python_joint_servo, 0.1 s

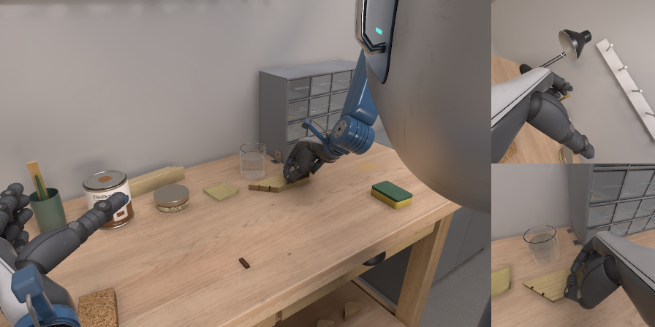R joints -35 81 -43 122 151 73 11, 307 -578 22, 56 8 -82, 16 -99 1, 0, tips 25 51 155, 26 78 157, 9 63 93, -14 60 83, -31 58 75. L joints 1 35 -39 109 7 11 115, 580 -4 259, 10 -98 15, -99 -11 0, 136, tips 21 15 175, 30 -148 177, 6 -149 178, -18 -150 173, -40 -147 146. Torso joints 640. Camera 217 357 526, 20 -87 -44, -98 -22 -2
right.servo_j([-0.617, 1.414, -0.756, 2.122, 2.628, 1.273, 0.188])
right.gripper.move(0.000)
right.move_thumb(0.025, 0.051, 0.155)
right.move_index(0.026, 0.078, 0.157)
right.move_middle(0.009, 0.063, 0.093)
right.move_ring(-0.014, 0.060, 0.083)
right.move_little(-0.031, 0.058, 0.075)
left.servo_j([0.015, 0.607, -0.686, 1.905, 0.121, 0.194, 2.009])
left.gripper.move(0.136)
left.move_thumb(0.021, 0.015, 0.175)
left.move_index(0.030, -0.148, 0.177)
left.move_middle(0.006, -0.149, 0.178)
left.move_ring(-0.018, -0.150, 0.173)
left.move_little(-0.040, -0.147, 0.146)
torso.move(0.640)

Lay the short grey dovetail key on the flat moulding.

right.servo_j([-0.615, 1.408, -0.757, 2.120, 2.629, 1.275, 0.182])
right.move_thumb(0.025, 0.054, 0.154)
right.move_index(0.026, 0.075, 0.156)
right.move_middle(0.009, 0.063, 0.095)
right.move_ring(-0.014, 0.059, 0.085)
right.move_little(-0.030, 0.058, 0.076)
